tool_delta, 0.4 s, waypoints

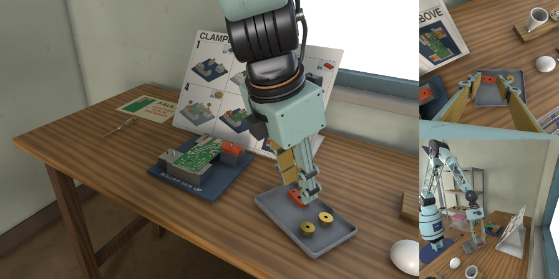R 188 385 475, 34 93 15, 38 1 -92, 51. Camera 440, 1 51 86, 100 -1 0

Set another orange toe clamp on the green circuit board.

R493499519498500499500
